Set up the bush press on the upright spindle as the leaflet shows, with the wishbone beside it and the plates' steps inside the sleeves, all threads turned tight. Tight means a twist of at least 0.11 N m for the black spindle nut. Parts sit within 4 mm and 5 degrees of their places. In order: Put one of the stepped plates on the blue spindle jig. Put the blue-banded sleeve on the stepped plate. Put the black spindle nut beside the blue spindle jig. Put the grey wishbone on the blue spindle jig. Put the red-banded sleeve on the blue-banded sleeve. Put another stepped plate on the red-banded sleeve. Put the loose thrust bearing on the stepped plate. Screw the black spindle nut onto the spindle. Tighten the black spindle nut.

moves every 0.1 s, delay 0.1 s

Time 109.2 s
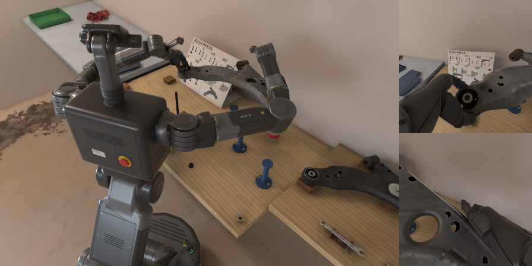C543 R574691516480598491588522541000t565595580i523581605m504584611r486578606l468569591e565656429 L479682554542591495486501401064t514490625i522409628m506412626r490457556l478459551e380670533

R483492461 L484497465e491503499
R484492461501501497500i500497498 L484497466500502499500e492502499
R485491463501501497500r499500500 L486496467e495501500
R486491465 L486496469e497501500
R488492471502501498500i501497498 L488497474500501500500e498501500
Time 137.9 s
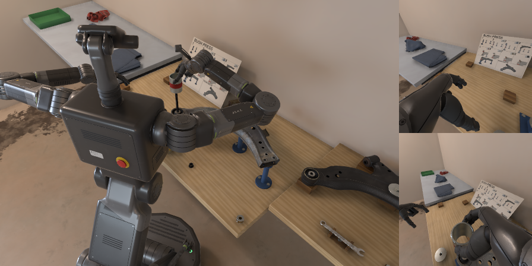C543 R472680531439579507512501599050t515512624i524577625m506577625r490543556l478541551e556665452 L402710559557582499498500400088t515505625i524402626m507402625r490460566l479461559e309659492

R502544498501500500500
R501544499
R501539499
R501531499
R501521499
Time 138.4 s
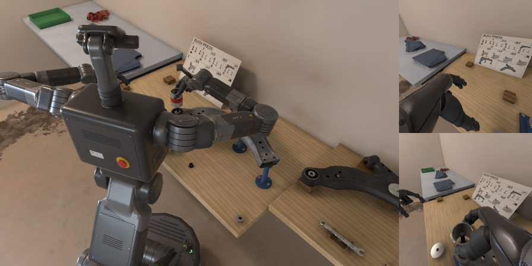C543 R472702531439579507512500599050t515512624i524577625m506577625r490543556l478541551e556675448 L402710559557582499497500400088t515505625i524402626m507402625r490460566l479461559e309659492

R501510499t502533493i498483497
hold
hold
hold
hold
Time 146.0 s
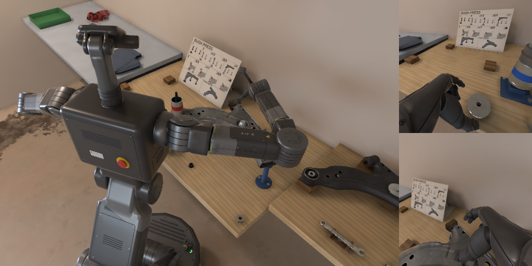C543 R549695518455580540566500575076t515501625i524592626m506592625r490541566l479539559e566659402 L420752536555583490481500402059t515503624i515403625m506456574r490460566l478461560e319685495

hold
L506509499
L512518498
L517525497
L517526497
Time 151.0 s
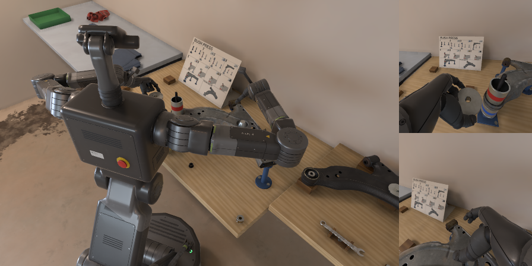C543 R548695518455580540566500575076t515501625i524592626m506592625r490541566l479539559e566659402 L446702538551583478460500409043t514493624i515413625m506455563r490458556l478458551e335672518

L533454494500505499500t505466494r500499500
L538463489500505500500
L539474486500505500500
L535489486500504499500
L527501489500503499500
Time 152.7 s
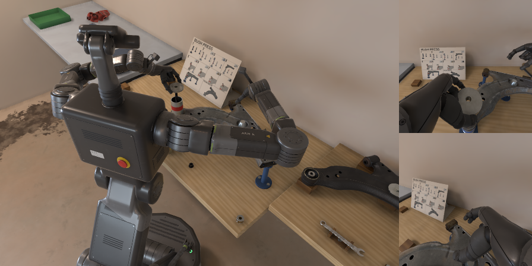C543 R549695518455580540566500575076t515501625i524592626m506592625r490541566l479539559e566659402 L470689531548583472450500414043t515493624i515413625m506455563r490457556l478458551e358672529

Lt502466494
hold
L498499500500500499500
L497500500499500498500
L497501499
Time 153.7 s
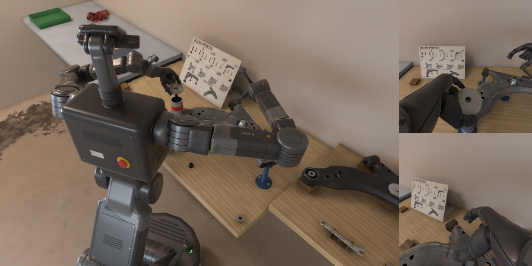C543 R549695518455580540566500575076t515501625i524592626m506592625r490541566l479539559e566659402 L470692531549582471450499414043t514493624i515413625m506455563r490457556l478458551e357674528

L498504499e498501499
L498504499e499502499
L499503500e499501500
L499503500
L498503500
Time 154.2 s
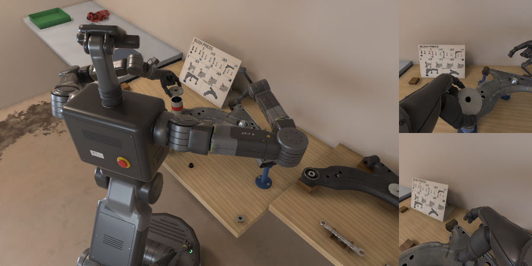C543 R549695518455580540566500575076t515501625i524592626m506592625r490541566l479539559e566659402 L470695531549582471450499414043t514493624i515413625m506455563r490457556l478458551e356674528

L498504499
L498504499
L498504499
L498504500
L499504500
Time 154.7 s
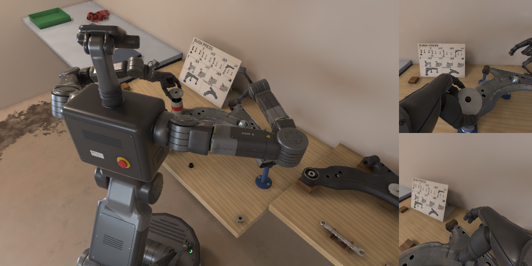C543 R549695518455580540566500575076t515501625i524592626m506592625r490541566l479539559e566660402 L470698531549582471450499414043t514493624i515413625m506455563r490457556l478458551e356676527

L499504500
L498503499
L498503499
L498503499
L499504500
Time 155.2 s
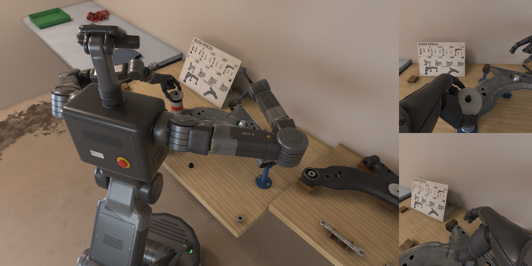C543 R549695518455580540566500575076t515501625i524592626m506592625r490541566l479539559e566660402 L470701531549582471450499414043t514493624i515413625m506455563r490457556l478458551e355678527

L499504500
L498504500
L498504499
L498504499
L498504499t504466494
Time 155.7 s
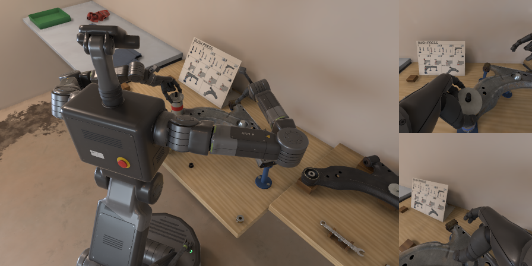C543 R549695518455580540566500575076t515501625i524592626m506592625r490541566l479539559e566660402 L470704530549582471450499414043t514493624i515413625m506455563r490457556l478458551e355679526

L498502500
L498500500
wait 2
L499500500t502483499i501517499
L499500499500499500500t499500500i500501500
L499500499500498500500t500501500i500499500
L499499499500498500500t500501500i500498500
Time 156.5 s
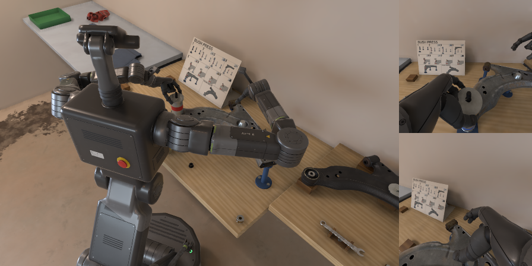C543 R549695518455580540566500575076t515501625i524592626m506592625r490541566l479539559e566660402 L470705531550582471450500413045t515494624i515413625m506455563r490457556l478458551e355680526

L499499499500498500500t500501500i500498500
L498498500t500502500i500498500
L494492502500499500500t500509500i500492500m500501504r500501502l500502503
L489484505t500508500m500502507r500502506l500501503
L486478507t500505500i500496500m500502507r500501505l501502506
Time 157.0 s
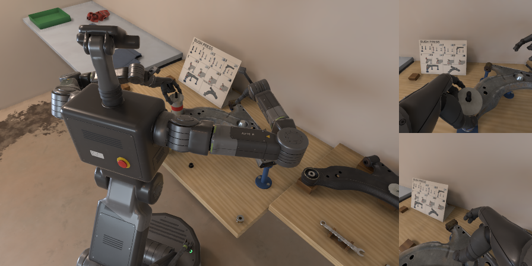C543 R549695518455580540566500575076t515501625i524592626m506592625r490541566l479539559e566660402 L469703531550582473452500412055t515501624i515405625m506456565r490458557l478459552e354679526

L484477508m500500506r500501503l500500504
L487479507t500499500i500501500m500499505r500500502l500500503
L490484505r500500502l500500502
L494491502r500500502
L497497501r500500502
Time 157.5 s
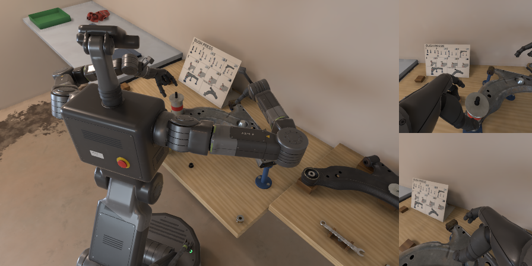C543 R549695518455580540566500575076t515501625i524592626m506592625r490541566l479539559e566660402 L463694534550582473453500412058t515503624i515404625m506456574r490459563l478460558e350674526

Lr500500502l501500501
hold
hold
Lr500501501l500501501
hold
hold
L499499500
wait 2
L506498493502501502500t500494500i500505500
L515496485504501504500t500489500i500511500e522494510
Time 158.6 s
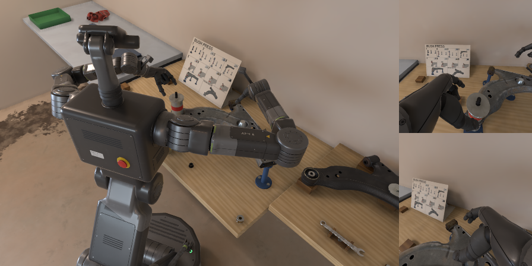C543 R549695518455580540566500575076t515501625i524592626m506592625r490541566l479539559e566660402 L463694535550582473452500412057t515502624i515404625m506456574r490460566l478461560e351674526

L525493475505503506500t500488500i500512500
L531492469505504507500t500489500i500511500
L536494464505505506500t500498500i500502500
L537497462503505503500t501488499i501512499m500500498r500500498l500500498
L537505462501505501500t500498500i500504500m500500501r500499500l501500500
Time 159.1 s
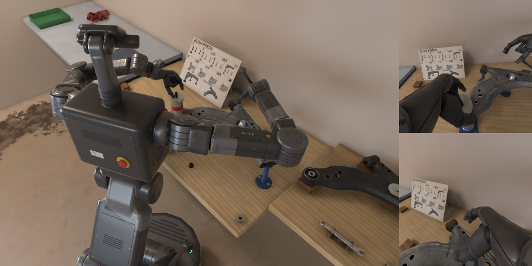C543 R549695518455580540566500575076t515501625i524592626m506592625r490541566l479539559e566659402 L477691521541588477447502415037t515489624i515418625m506456574r490460566l478461560e373671532

L534513464499505499500t500497500i500503500m500500501r500500501e542509500
L531523466498506497500t500495500i500506500m500500501r500500501e533517496
L529529469496506495500t500499500i500499500e526525492
L526535472495505495500i500499500e520531489
L524535474494505494500e515532487
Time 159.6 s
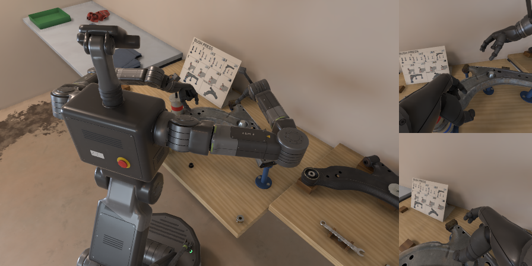C543 R549695518455580540566500575076t515501625i524592626m506592625r490541566l479539559e566660402 L492700505540587471440501420025t515481624i515426625m506456574r490460566l479461560e387677531

L519533478495505494500e510529487
L516527482495504494500
L511519487496503496500
L507513491497501497500
L503507495
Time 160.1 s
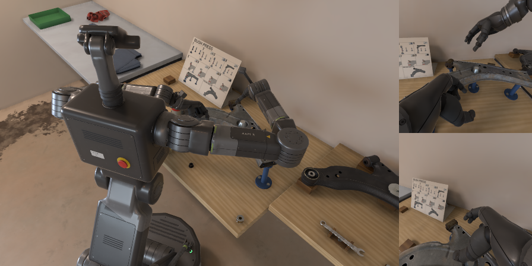C543 R549695518455580540566500575076t515501625i524592626m506592625r490541566l479539559e566660402 L503715494545580460434499425028t515483624i515423625m506456574r490460566l479461560e392692525

L500502498500500499500
L499499499
hold
L499499500
B498500496
B493499486
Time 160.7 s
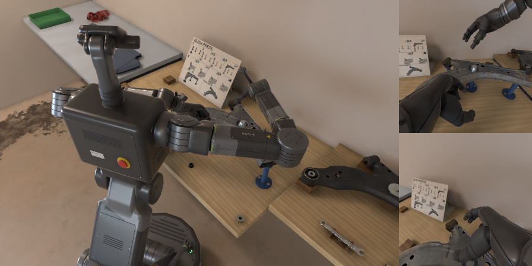C543 R549695518455580540566500575076t515501625i524592626m506592625r490541566l479539559e566660401 L503716493546579459434500425028t515483624i515423625m506456574r490460566l479461560e392692524

B486497472
B479496457
B473496445
B469496436
B466495430
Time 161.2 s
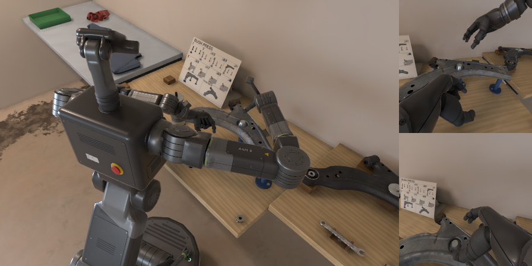C543 R557695494460580545575500566076t515501625i524592626m506592625r490541566l479539559e560659377 L509716475540579454425500434028t515483624i515423625m506456574r490460566l479461560e402693520

B464495427
B465496429
B468496434
B472496441
B476497452
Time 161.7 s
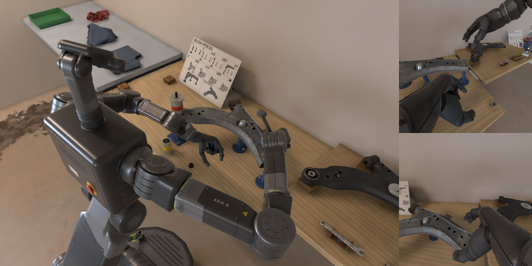C543 R563695437475580554590500543076t515501625i524592626m506592625r490541566l479539559e532660321 L512716433526579445410500457028t515483624i515423625m506456574r490460566l479461560e424692504

B483498466
B491498481
hold
hold
hold
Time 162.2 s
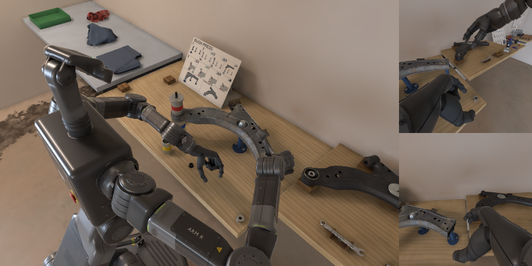C543 R562695420480580556594500535076t515501625i524592626m506592625r490541566l479539559e523660310 L511716420521579443406500465028t515483624i515423625m506456574r490460566l479461560e428692500

hold
hold
R503498494 L503506498499499499500
R511499488 L510516498499497498500
R519499482 L518527497498495497500
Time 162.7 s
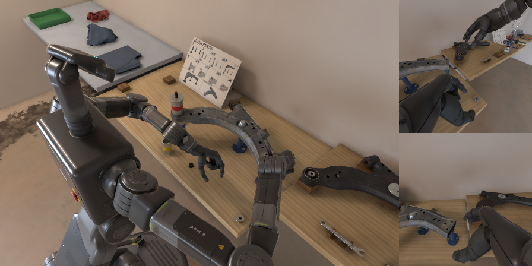C543 R564695419479580556594500535076t515501625i524592626m506592625r490541566l479539559e522659309 L512718420522579442407500465028t515483624i515423625m506456574r490460566l479461560e428695498

R522499479 L524534496498495497500
R522499479 L527540495498496498500e505521477
R519499481 L528542495499497498500e508517476
R514498486 L527543496500498499500e511513476
R510498490 L525542496501500501500
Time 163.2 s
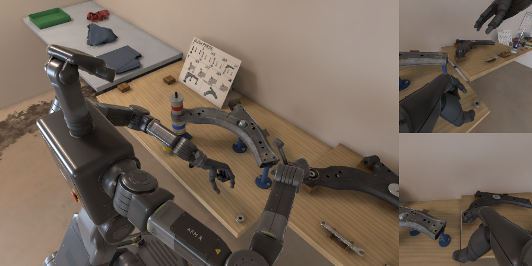C543 R574695409479580556594500535076t515501625i524592626m506592625r490541566l479539559e520658306 L525736417528576442409502459028t515483624i515423625m506456574r490460566l479461560e431704488

R504499495 L521538497502501502500
L518531498502501502500
L512523498502501502500
L508515499501502502500
L504507500
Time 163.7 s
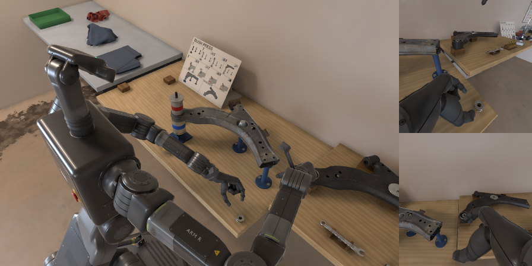C543 R576695407479580556594500535076t515501625i524592626m506592625r490541566l479539559e520657305 L534753415524579443408500460028t515483624i515423625m506456574r490460566l479461560e436705479

hold
R499498501
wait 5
R498498500
hold
hold
R498499501
hold
L500504497
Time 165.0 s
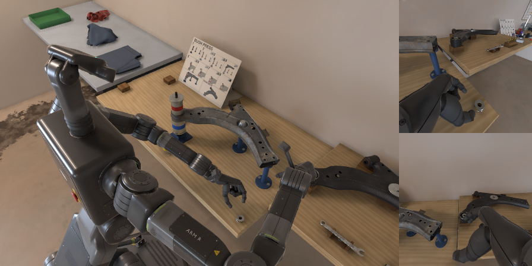C543 R576695407479580556594500535076t515501625i524592626m506592625r490541566l479539559e520657305 L535754415523579443408499461028t515483624i515423625m506456574r490460566l479461560e437705479

L502512491
L504520484e507507478
L506524481e508508473
L506523482e507507473
L505519486e505507476
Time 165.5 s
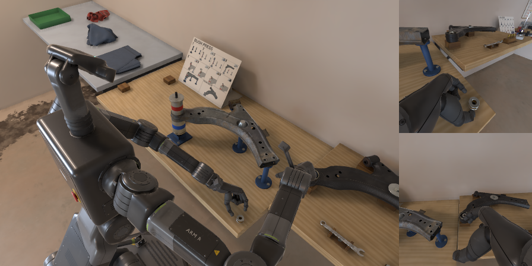C543 R576695407479580556594500535076t515501625i524592626m506592625r490541566l479539559e520657305 L537762409523579443408499462028t515483624i515423625m506456574r490460566l479461560e439707472

L503511491e504504484
L500505496e502502491
Le501500496
hold
hold
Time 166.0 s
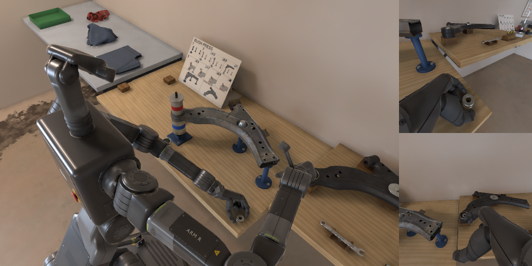C543 R576695407479580556594500535076t515501625i524592626m506592625r490541566l479539559e520657305 L538767406523579443408499461028t515483624i515423625m506456574r490460566l479461560e440709465

Lt500497500i500503500
Lt500495500i500505500
hold
Lt500496500i500505500
Lt499496500i499505500
Lt499496500i499505500
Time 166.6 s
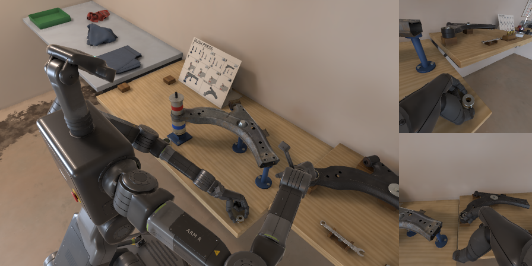C543 R576695407479580556594500535076t515501625i524592626m506592625r490541566l479539559e520657305 L538767406523579443408500461020t516478624i515429626m506456574r490460566l479461560e440709465

Lt500496500i500505500
Lt500496500i500506500
Lt500495500i501506500
Li500506500
Lt500496499i500505498
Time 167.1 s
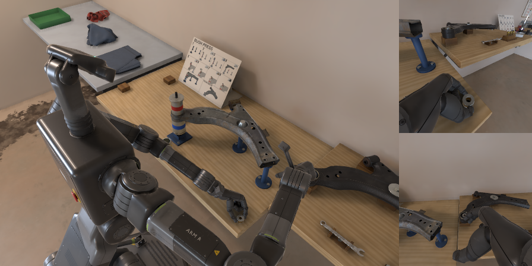C543 R576695407479580556594500535076t515501625i524592626m506592625r490541566l479539559e520657305 L538767406523579443408500461014t515474625i515434626m506456574r490460566l479461560e440709465

Lt500491498i501510497m500500498r500500498l500500498
Lt501486496i502515495m500500497r500500497l500500497
Lt501485496m500500497r500500497
Lt500484496i502515496m500500497r500500497l501500497
Lt500489497i501510497m500500497r500500497
Lt500491498i501509498m500500497r500500497l501499498
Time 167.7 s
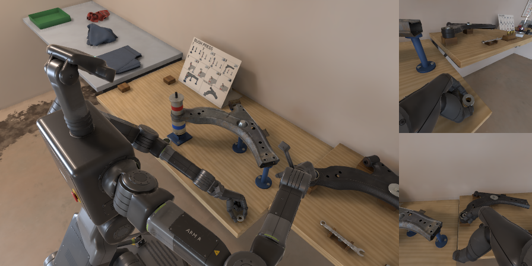C543 R576695407479580556594500535076t515501625i524592626m506592625r490541566l479539559e520657305 L538767406523579443408500461012t516473624i515436625m506456570r490460562l479461556e440709465

Lt500492498i501507498m500500497r500500497l500500498
Lt500492498m500500497l500500498
Lm500500497r499499498l500499498
Ll500499499
Lr499498499
Ll500499500
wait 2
L499490500
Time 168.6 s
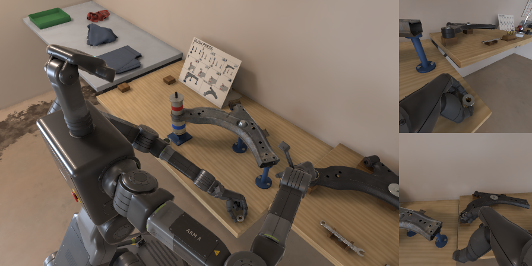C543 R576695407479580556594500535076t515501625i524592626m506592625r490541566l479539559e520657305 L538767406523579443408500461013t516474624i515436625m507456565r490458558l478459553e440709465

L499482501
L497476506500499499500
L492475514500498500500
L485472524500497500500t500491498i501508498e489494531
L480468532500497500500t500489498i501510498m500499499r500499499l500500499e485492538
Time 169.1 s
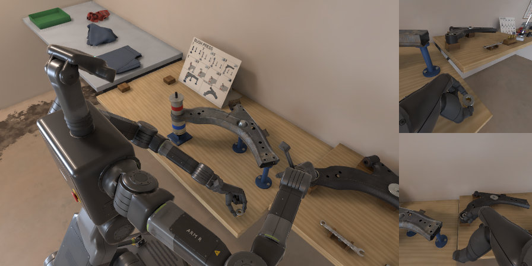C543 R576695407479580556594500535076t515501625i524592626m506592625r490541566l479539559e520657305 L537758409525579444409500459013t515473624i515435625m507456565r490458558l478459553e438708471

L477466538500496500500t501488497i502511497m500499498e480491541
L475465540500495500500t501487497i502513497r500499498e477489539
L475465541500495500500t501486496i502515495e476487538
L475465541500495500500t501485496e475486536
L475466542499495500500l500499499e474485535
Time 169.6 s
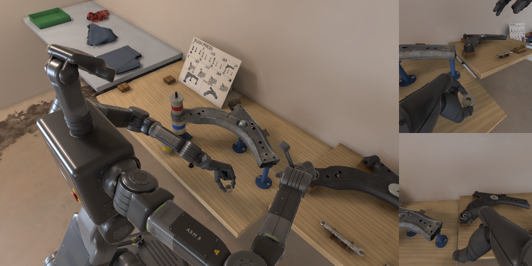C543 R576695407479580556594500535076t515501625i524592626m506592625r490541566l479539559e520657305 L525740431530579447413500451012t515473624i515436625m507455563r490457556l478459551e426702494

L474465542499494500500e473483533
L474466543500494500500e472481531
L474466542500494500500e472480528
L474466543500493500500e470479526
L474466543500493500500e469478525
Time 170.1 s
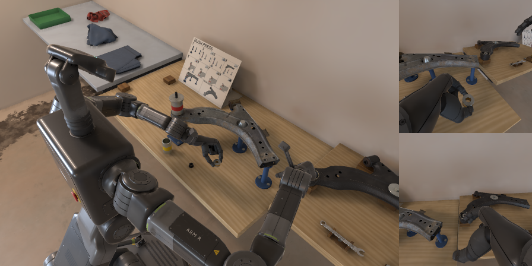C543 R576695407479580556594500535076t515501625i524592626m506592625r490541566l479539559e520657305 L513724452536579450418500442012t515473624i515436625m507455563r490457556l478458551e412693509

L474467543500493500500e468477523
L474469543500493500500
L474468544500492500500
L473469544499492501500
L473470544499492500500
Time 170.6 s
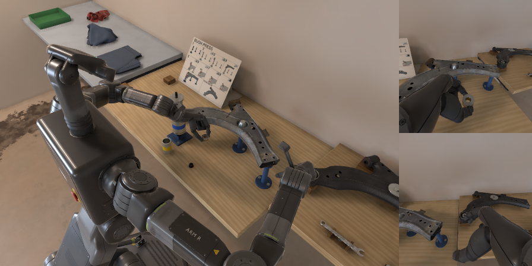C543 R576695407479580556594500535076t515501625i524592626m506592625r490541566l479539559e520657305 L501708474542579455427500432012t515473624i515436625m507455563r490457556l478458551e395683518

L473471545500491500500e463475511
L473472546500491500500e463474508
L473473546500491500500e463475505
L473475546500491500500
L473476547500490500500
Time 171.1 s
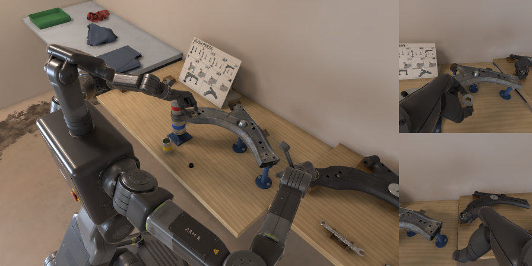C543 R576695407479580556594500535076t515501625i524592626m506592625r490541566l479539559e520657305 L488695496548579462438500421012t515473624i515436625m507455563r490457556l478458551e376671522

L472478548500490500500
L472481548500490500500
L472484549500489500500
L473488548500489500500
L476494543500490500500
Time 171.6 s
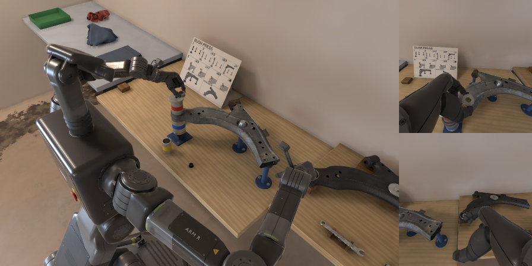C543 R576695407479580556594500535076t515501625i524592626m506592625r490541566l479539559e520657305 L476687521554579471453500412012t515473624i515436625m507455563r490457556l478458551e360664520

L480501535500492500500
L488508522500494500500
L494512510500496500500
L498509503t502485496i502514496
L499504501
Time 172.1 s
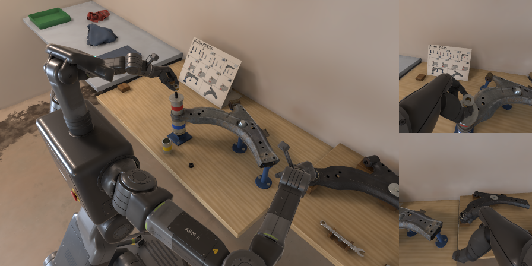C543 R576695407479580556594500535076t515501625i524592626m506592625r490541566l479539559e520657305 L470690531557579476462500408012t515473624i515436625m507455563r490457556l478458551e355663518

hold
hold
hold
L499500499
L498501498
L498503499
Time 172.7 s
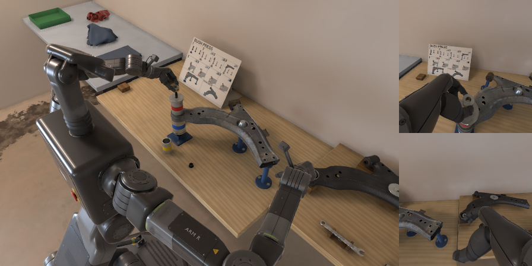C543 R576695407479580556594500535076t515501625i524592626m506592625r490541566l479539559e520657305 L470690531557579476462500408012t515473624i515436625m507455563r490457556l478458551e354663518

L499504500
L500505500
L500505500
L499505500
L499505500
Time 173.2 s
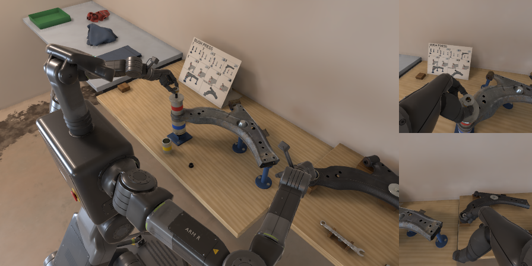C543 R576695407479580556594500535076t515501625i524592626m506592625r490541566l479539559e520657305 L470693531557579476462500408012t515473624i515436625m507455563r490457556l478458551e354664518

L499505500
L500505500
L500505500e500499500
L499505500e500498500
L499505500e500498500
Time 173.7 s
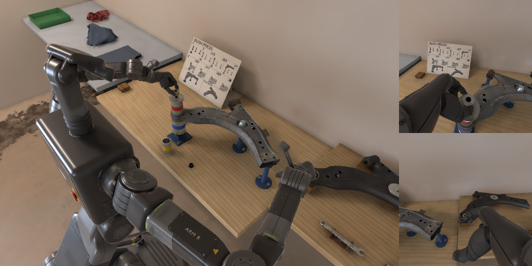C543 R576695407479580556594500535076t515501625i524592626m506592625r490541566l479539559e520657305 L470696531557579476462500408012t516473624i515436625m507455563r490457556l478458551e354664518

L499505500
L500505500
L499506500
L499505500
L499505500
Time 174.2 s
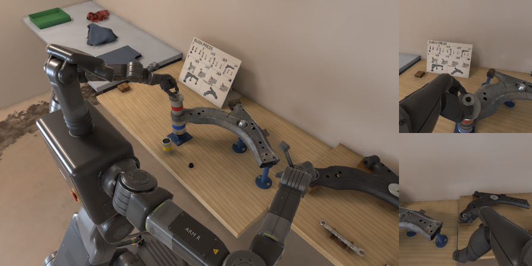C543 R576695407479580556594500535076t515501625i524592626m506592625r490541566l479539559e520657305 L470699531557579476462500408012t516473624i515436625m507455563r490457556l478458551e354664518

L500505500
L500505500
hold
L499502500
hold
L499502500500500501500
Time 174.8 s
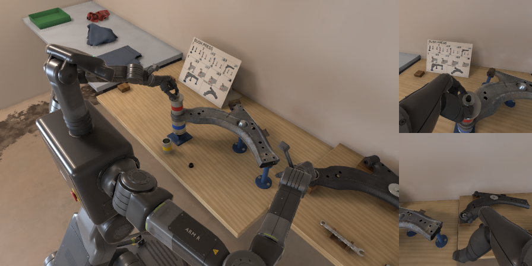C543 R576695407479580556594500535076t515501625i524592626m506592625r490541566l479539559e520657305 L470701531557579477462500408012t516473624i515436625m507455563r490457556l478458551e354665518

L500499501500500500500
hold
hold
hold
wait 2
L499500500500499501500t500492498i501508498
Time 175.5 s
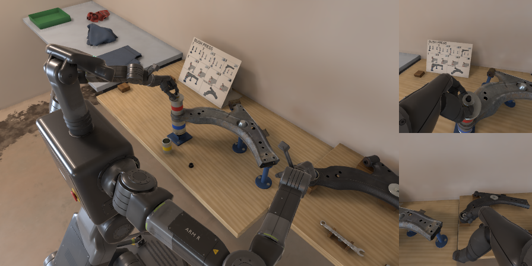C543 R576695407479580556594500535076t515501625i524592626m506592625r490541566l479539559e520657305 L470700531557579477462500408012t516473624i515436625m507455563r490457556l478458551e354665518

L499499500t500499500i500501500
L499499500500498500500t500501500i500499500
L499499500500498500500t500501500i500498500
L500499500500498500500t500502500i500498500
L499498500t500502500i500498500
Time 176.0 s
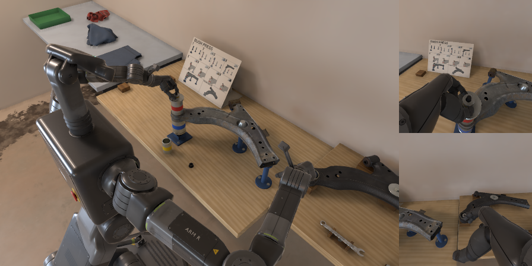C543 R576695407479580556594500535076t515501625i524592626m506592625r490541566l479539559e520657305 L470700531557579478464500407016t516475625i515434626m507455563r490457556l478458551e354665518

L495492502500499500500t500508500i500492500m500501504r500501502l500501501
L489485504i500491500m500500506r500502506l501503503
L485479506m500500506r500501505l501502506
L483477506m500500506r500501503l501501504
L485480506m500501505r500500502
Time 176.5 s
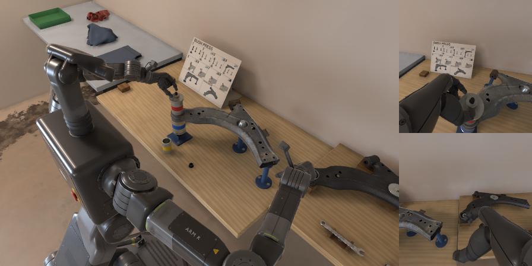C543 R576695407479580556594500535076t515501625i524592626m506592625r490541566l479539559e520657305 L467696532557579479465500406028t516483625i515424626m507456569r490459560l478460554e351662517

L489486504r500500502l500500502
L495492502r500500502
Lt499499500m500500501r500500502
Lr500500502l501500502
Lr500500502
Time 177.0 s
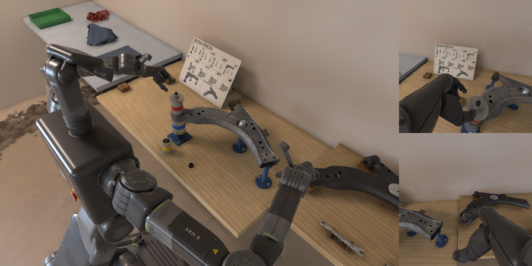C543 R576695407479580556594500535076t515501625i524592626m506592625r490541566l479539559e520657305 L462690534557579479465500406028t515483625i515424626m507457574r490459564l478460558e347659515

hold
Lr500501501
Lr500501501
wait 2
L499496491500501503500t500499500i500502500
L498491481500501507500t501495499i501506499r500500499
L498485469499502510500t500497500i500503500r500499500
L498484462499503512500t500497500i500503500r500499500
